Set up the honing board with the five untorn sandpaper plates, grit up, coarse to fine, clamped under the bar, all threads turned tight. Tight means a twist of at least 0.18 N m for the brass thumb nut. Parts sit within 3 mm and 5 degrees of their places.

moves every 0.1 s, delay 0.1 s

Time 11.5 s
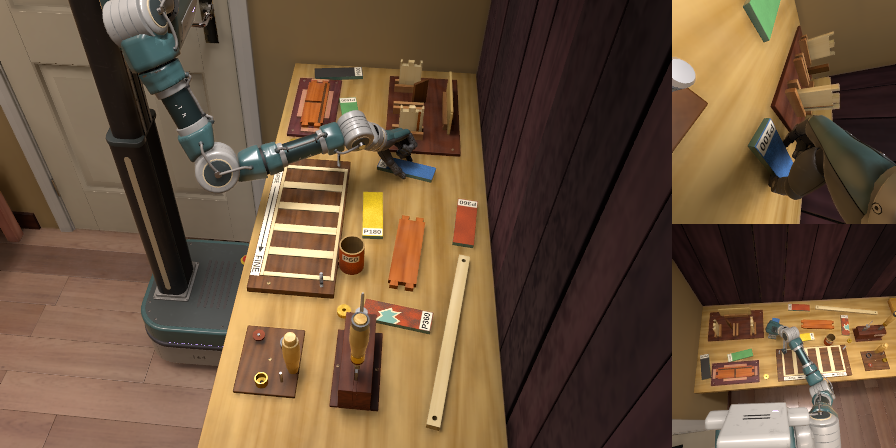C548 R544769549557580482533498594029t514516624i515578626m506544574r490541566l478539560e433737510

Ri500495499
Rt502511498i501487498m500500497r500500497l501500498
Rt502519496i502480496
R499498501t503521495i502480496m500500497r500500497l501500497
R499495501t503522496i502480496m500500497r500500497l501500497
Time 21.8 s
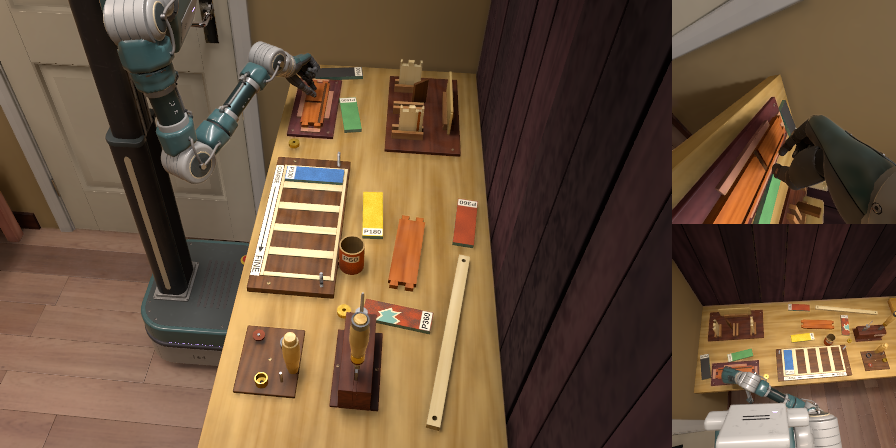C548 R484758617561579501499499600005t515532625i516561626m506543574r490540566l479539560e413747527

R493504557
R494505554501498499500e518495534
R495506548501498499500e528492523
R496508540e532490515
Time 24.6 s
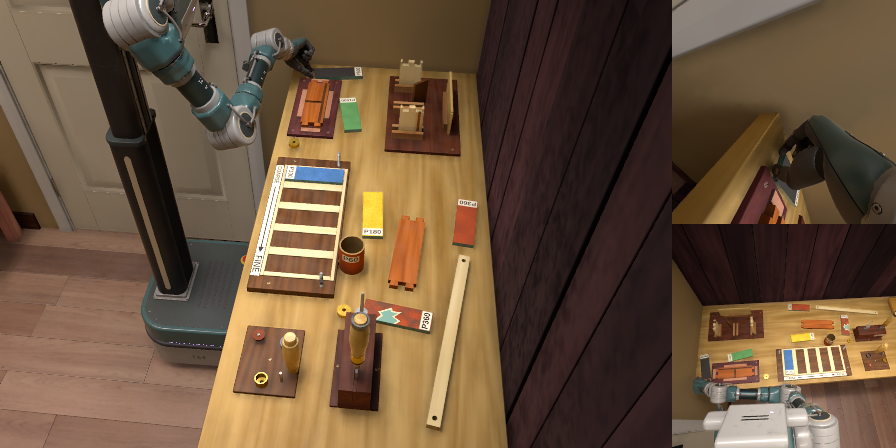C548 R480768654563577505494498600005t515532625i516561626m506543574r490540566l479539560e436739547

R502501499e512494496
R506501499e514493496
R509501499e514493497
R512500499e516491496
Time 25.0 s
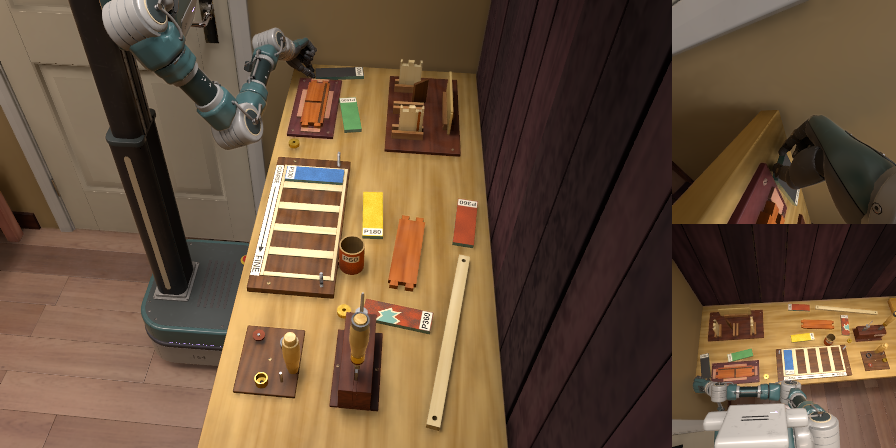C548 R481768653563578505494498600004t515533625i516561626m506543574r490540566l479539560e440737546

R514500499t501499500e516490496
R514500499e515490497
R511500498e513491497
R507500499e512492497
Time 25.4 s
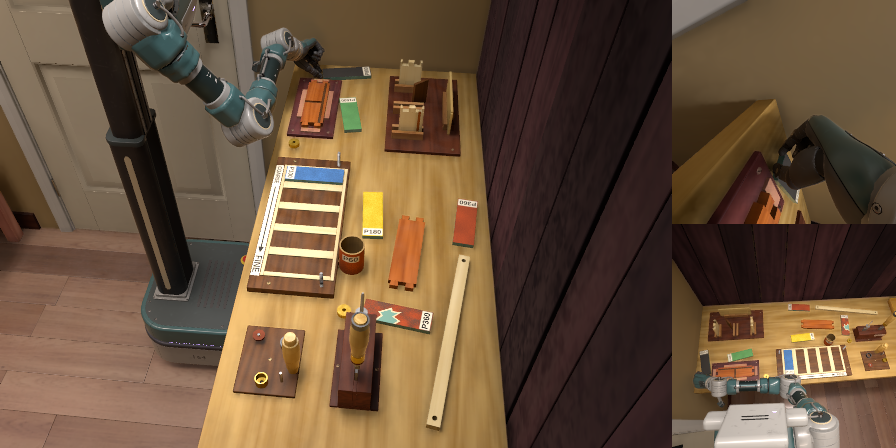C548 R487768653563578505494498600004t515533624i516561626m506543574r490540566l479539560e447734545

R504500499t501499500e510493497
R502500500i500501499e506496498
R500500500e503498499
R497499501t500499500e503497499
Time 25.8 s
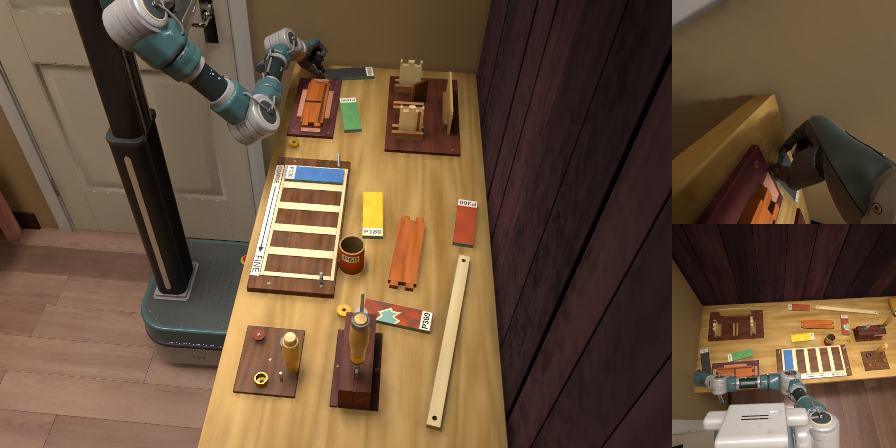C548 R489768652563578505494498600004t515533624i516561625m506543574r490540566l479539560e450731544

R496497501e505496499
R497493501e506495499
R499490501i500500501
R499489501
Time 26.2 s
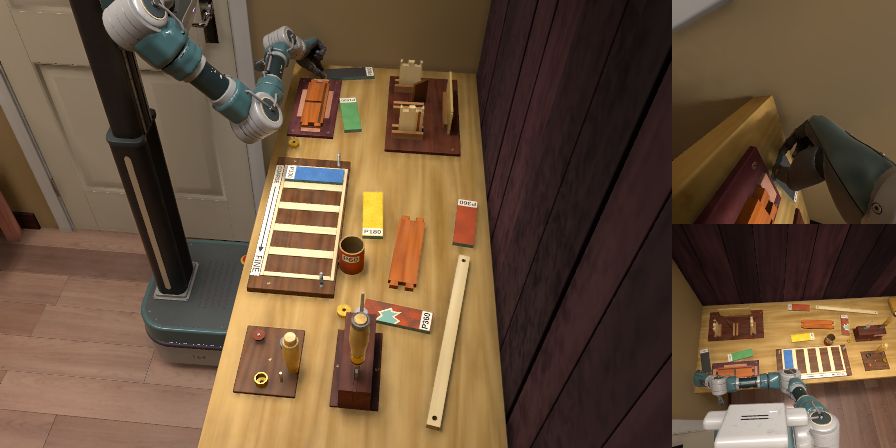C548 R488767652563578505494498600006t515532624i516561625m506544574r490540566l479539560e452730544

R499491500t500501500
R499494500
hold
hold
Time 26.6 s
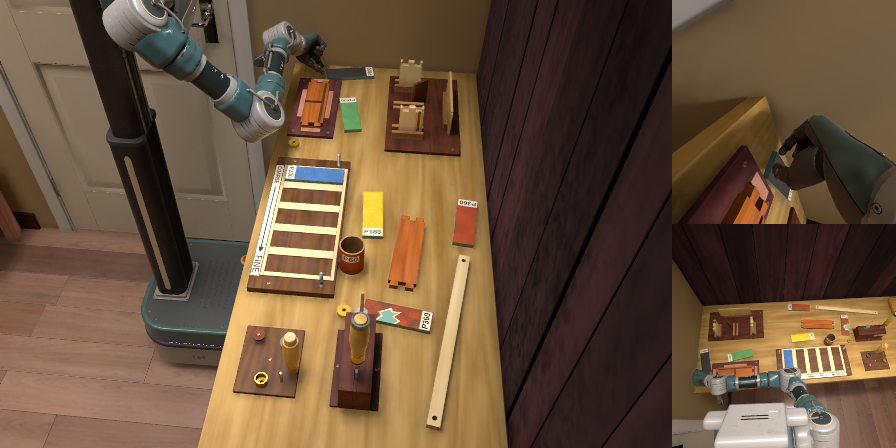C548 R488764652563578505494498600005t515532624i516562626m506543574r490540566l479539560e453729544

hold
R504499500t500497500i500502500
R510498499t500491500i499508500
R521496500501499500500t500486500i499513500
R530496500501498500500t500483500i499517500
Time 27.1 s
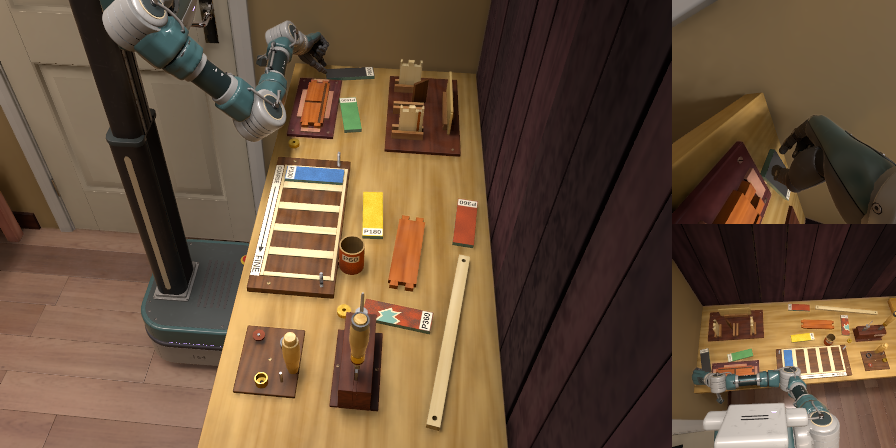C548 R492763652563578506493498600016t515525624i515569626m506543574r490540566l479539560e455727544

R535495500500497500500t500486500i500514500
R534495501
R528498502
R520503502500499500500
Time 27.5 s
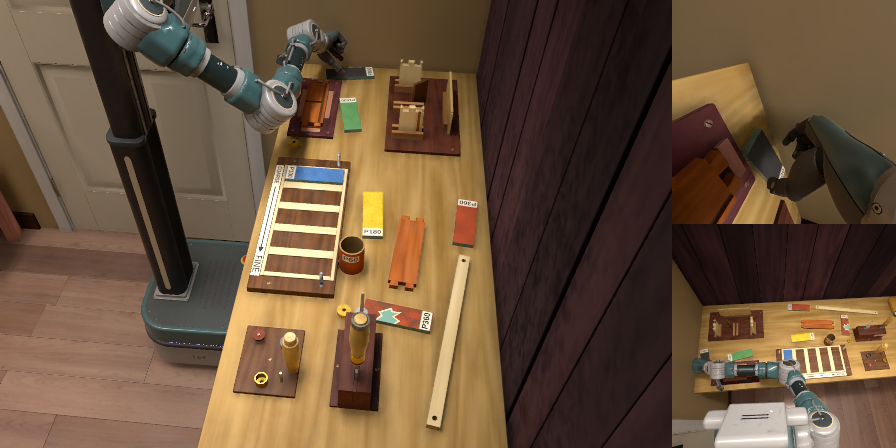C548 R504762653562578507491498600036t515512624i515582626m506543574r490540566l479539560e460722544

R510505501
R503506500
hold
R499502500
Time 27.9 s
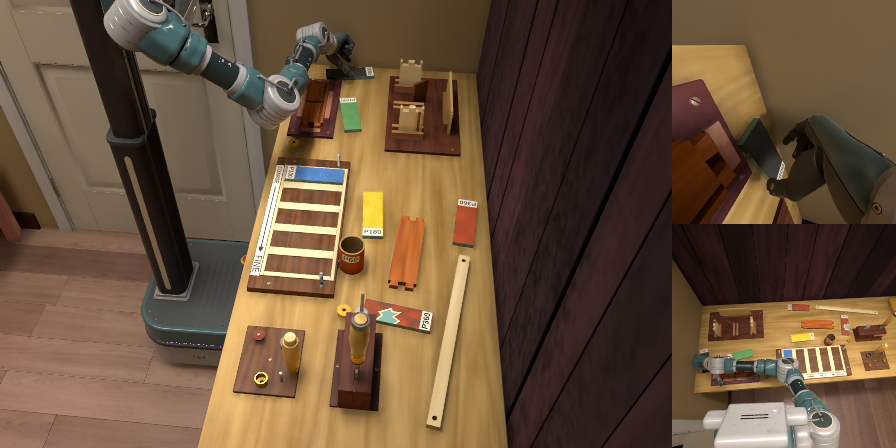C548 R508764653562578508490498599037t515511624i515582626m506543574r490540566l479539560e462720546

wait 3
R499500500
R499502500
R499504500
R498506500
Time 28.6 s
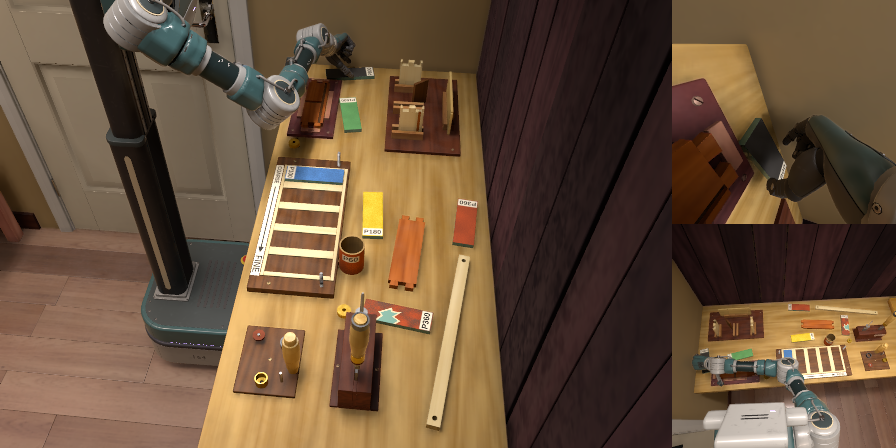C548 R508765653562578508490498599037t515511624i515582626m506543574r490540566l479539560e462720546

R498507500
R499508500
R500507500
R500506500
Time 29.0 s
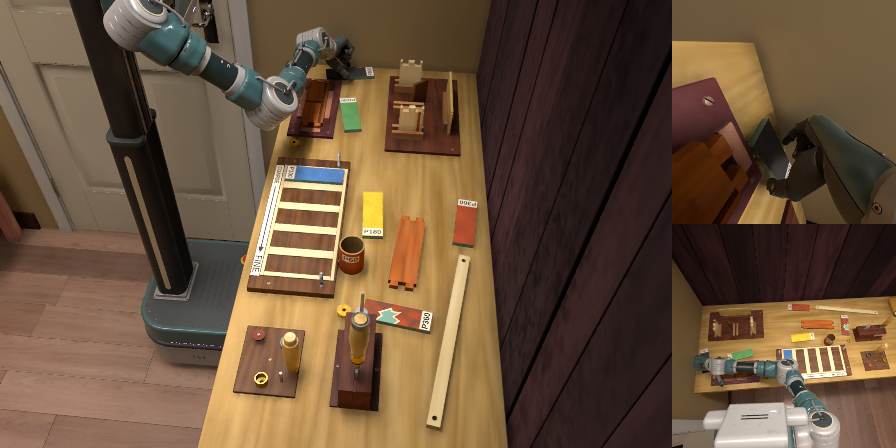C548 R508768653562578508490498599037t515511624i515582626m506543574r490540566l479539560e461721546

R499504500
hold
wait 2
Rt502506500i500496499
hold
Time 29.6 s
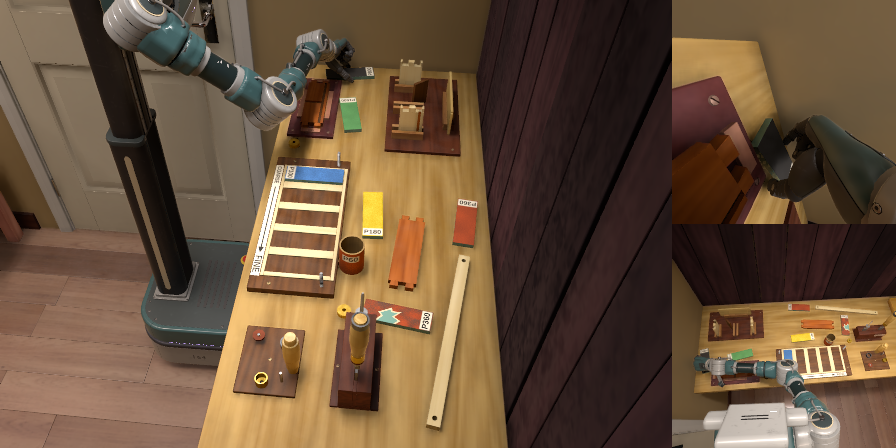C548 R508769653562578508490498599037t514511624i515582626m506543574r490540566l479539560e461721547

Ri500495500
R499501500t502505500i500495500
hold
Rt502504500i500501500
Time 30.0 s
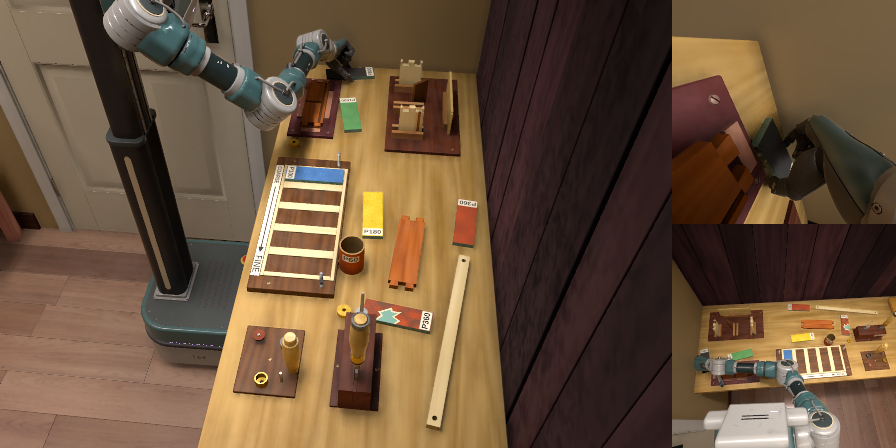C548 R508769653563578508490498599030t513514624i515576625m506543574r490540566l479539560e461721547

Rt502505500i500501500
hold
Rt502505500
Ri500495500r500500499
Rt503512498i501488498m500500497r500500497l500500498
Rt503520496i502481496l501500497
R499501500t503521496i502481496m500500497r500500497
Rt503522496i502481496m500500497r500500497l501501497
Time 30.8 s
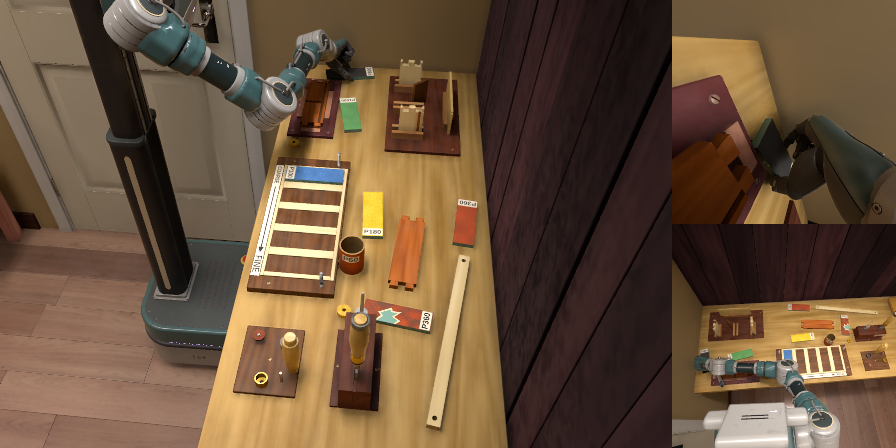C548 R508769653563578508490498599026t513517624i515574625m506544572r490540564l479539557e461721547

Rm500500497r500500497
Rm500500497r500500497l500500498
Rm500500497r500500497l500500498
hold
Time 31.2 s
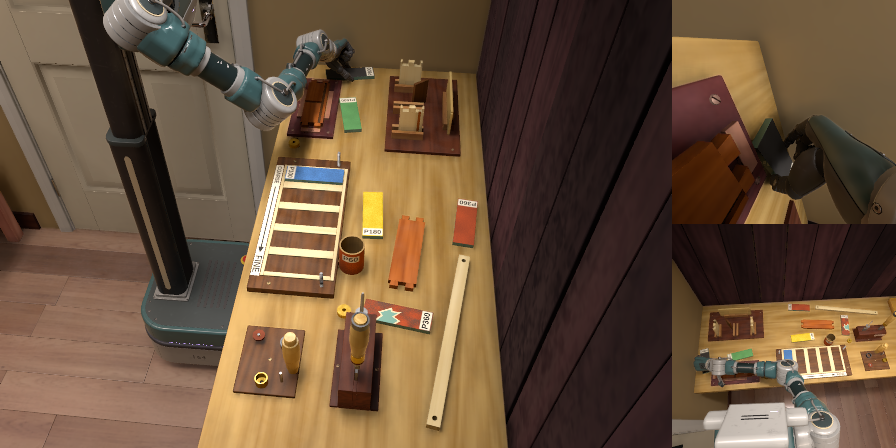C548 R508769653563578508490498599026t513518624i515574625m506544568r490540560l479540554e461721546

Rt504521496m500500497r500501497l500501498
hold
Rm500500497l500501498
Rm500501498r499501499
R499498500
R499494500
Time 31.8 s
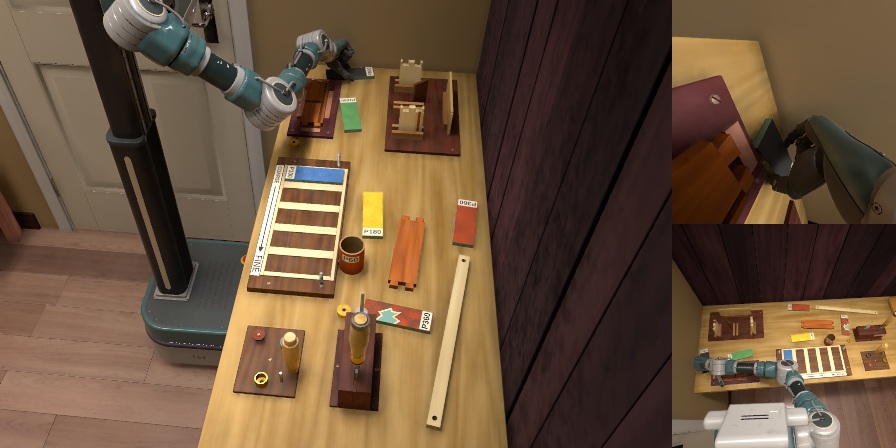C548 R508769653563578508490498599026t513518624i515574625m506544563r490541556l478541551e460721546

R499487501r500502499l500501500
R499480501
R499479500
R499481500t500521496
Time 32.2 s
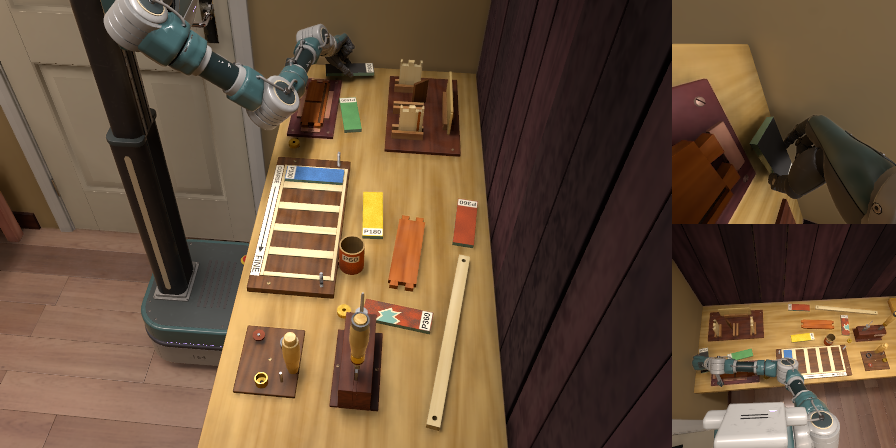C548 R508764653562578508490498599026t515518624i515575625m506545563r490543556l478542551e462720546

R499487500
R499491500
hold
hold
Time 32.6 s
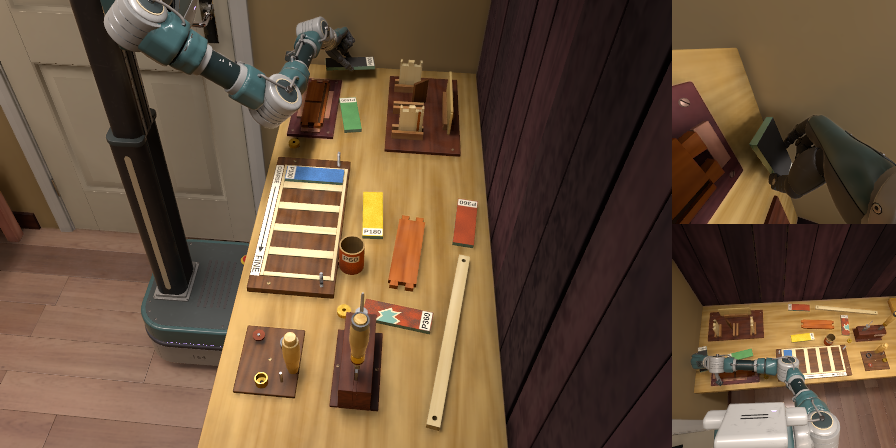C548 R508759653562578508490498599026t515518624i515575625m506545563r490543556l478542551e463719545

hold
R499498501
R499494501t499520496i502480496e502493500
R499486500e502485500
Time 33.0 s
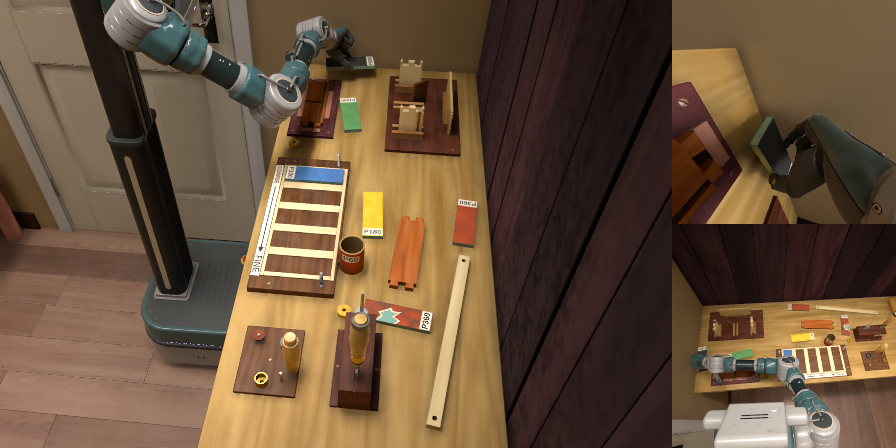C548 R508759653562578508490498599026t515518624i515575625m506545563r490543556l478542551e463719545

R498478500e502478500
R498472500e502475500
R498472500e502475500
R499475500e501477500
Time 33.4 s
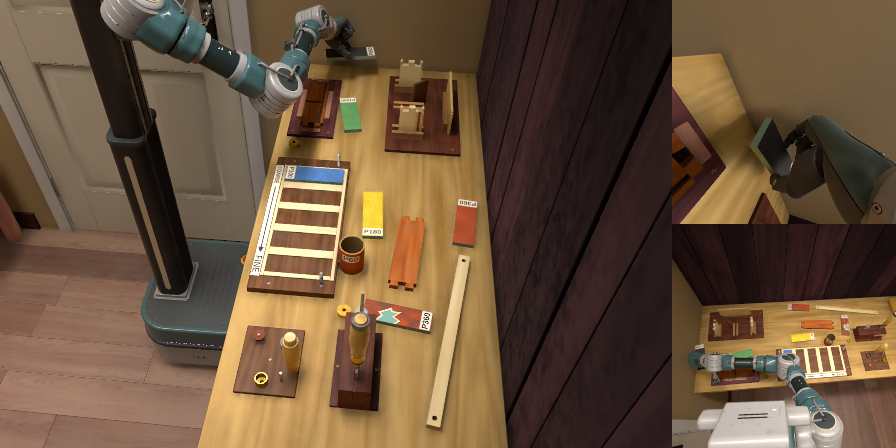C548 R508750653562578508490498599026t513518624i515575625m506545563r490543556l478542551e464711545

R499479499e500478500
R499480500e499478500
R499484500e498480501
Re499489501
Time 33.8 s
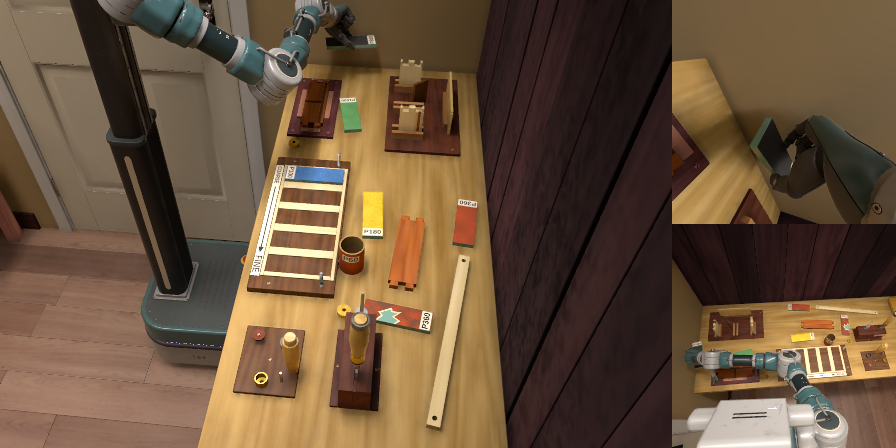C548 R508741653562578508490498599026t513518624i515575625m506545563r490543556l478542551e464702545

hold
R498499500
R499497500
hold
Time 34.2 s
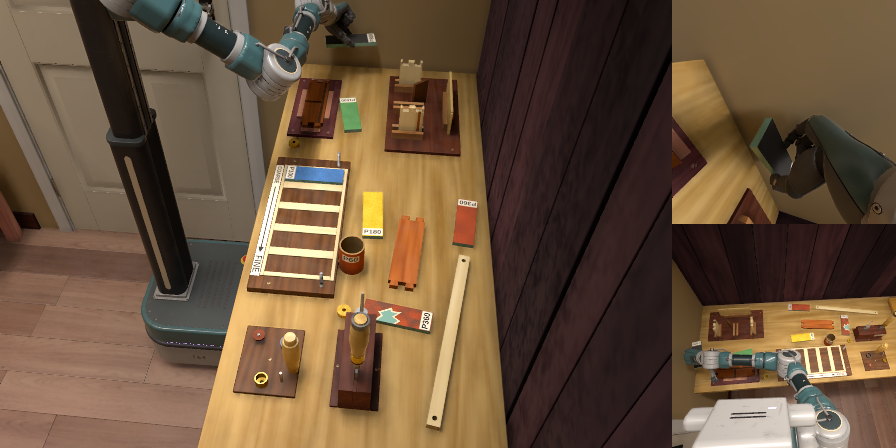C548 R508741653562578508490498599026t513518624i515575625m506545563r490543556l478542551e464699545

hold
R498499497500502500500
R498498493500504499500e501499495
R496499486500507499500e502499489
R495499477500511500500e498503485
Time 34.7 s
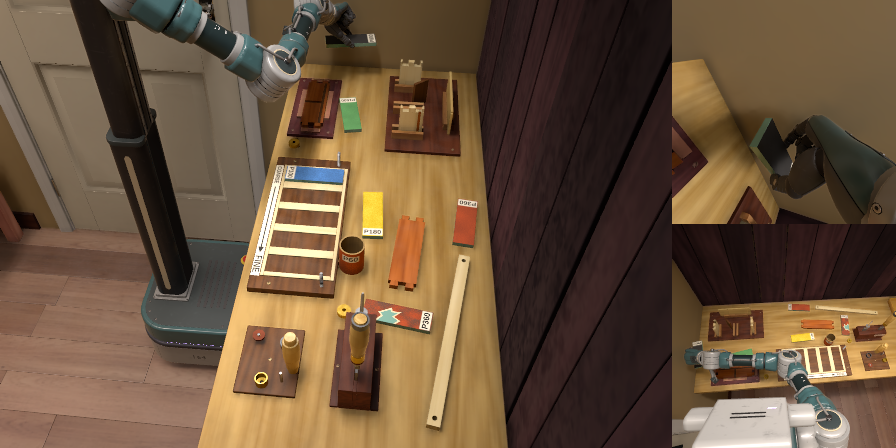C548 R508740652563578506492498600026t513518624i515575625m506545563r490543556l478542551e464700544

R494500468500515500500
R493499463500519500500
R492500461500520500500
R492500460499521500500
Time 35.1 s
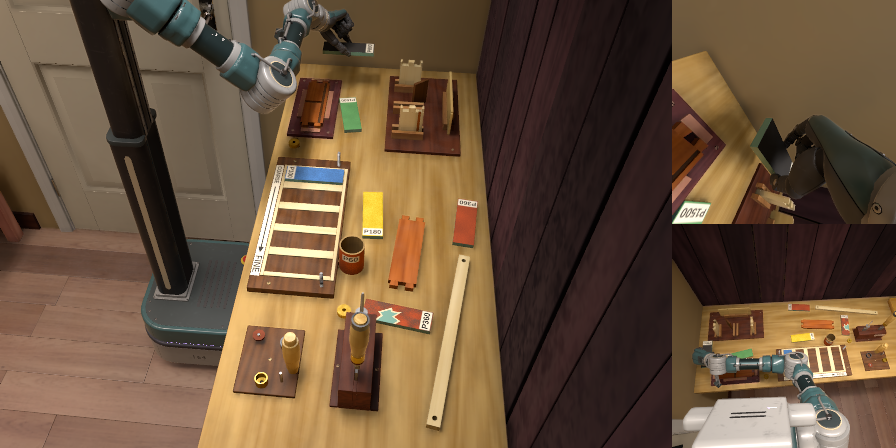C548 R506741640563578495511498599026t513518624i515575625m506545563r490543556l478542551e460704537

R493500460499521500500
R493500461499521500500
R493500462499520500500e486510486
R493500462499520500500e487509487
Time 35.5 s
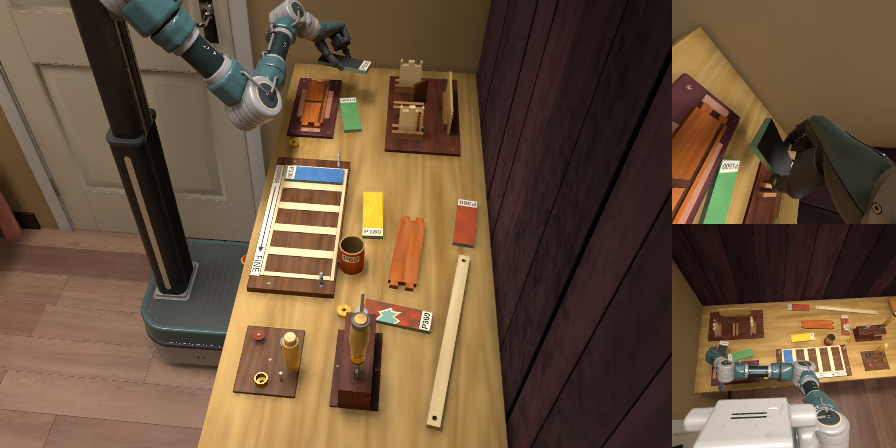C548 R504741623558578477539497592026t513518624i515575625m506545563r490543556l478542551e452710530

R493499462499521500500e487509488
R494500462499521500500e486509490
R494499463499521499500e486507490
R494499463499520500500e487506491
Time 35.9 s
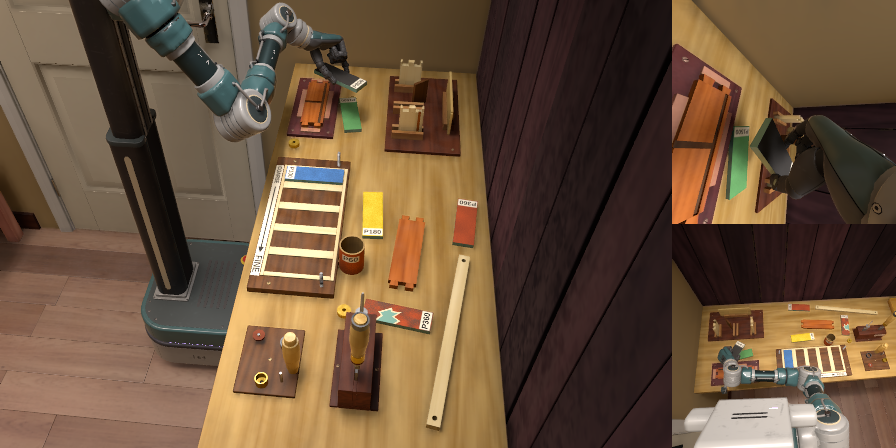C548 R501741605548578460566498575026t513518624i515575625m506545563r490543556l478542551e445715524

R494498463499520500500e488506492
R494499463499521500500e489506492
R494499465500521500500e489506494
R494498465500521500500e485507496
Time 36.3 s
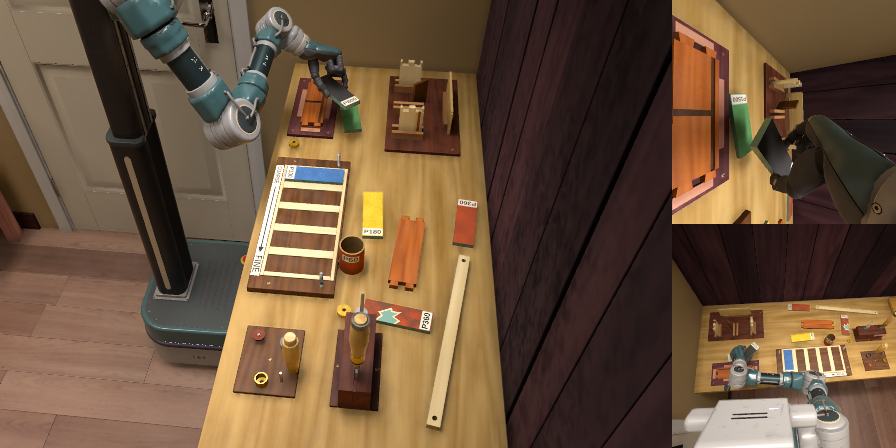C548 R499741591536579450583498556026t513518624i515575625m506545563r490543556l478542551e441717521

R494498465499520500500e485507496
R494498465499520500500
R495498465499520500500
R496497465499521500500
